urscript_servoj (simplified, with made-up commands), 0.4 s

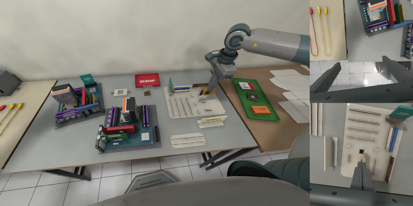R joints 98 68 -96 118 -87 90 -34, 502 -389 128, 1 0 -100, 99 -10 1, 0. L joints -3 116 14 114 -62 89 -151, 426 491 307, 0 0 -100, 3 -100 0, 128. Torso joints 629. Base. Head -12 52. Camera 127 -15 568, 61 -12 -79, -20 -98 0
right: servoj([1.7073, 1.1953, -1.6715, 2.0681, -1.5182, 1.5625, -0.5998])
right: rq_move(254)
left: servoj([-0.0471, 2.0246, 0.2468, 1.9899, -1.0839, 1.5512, -2.6329])
left: rq_move(0)
set_torso([0.629])
set_base([0.000, 0.000, 0.0000])
set_head([-0.2014, 0.9023])

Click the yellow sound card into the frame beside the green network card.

right: servoj([1.7778, 1.0353, -1.6387, 2.2164, -1.4229, 1.5931, -0.2913])
left: servoj([-0.0465, 2.0271, 0.2490, 1.9865, -1.0803, 1.5539, -2.6349])
set_torso([0.627])
set_base([0.000, 0.000, 0.0002])
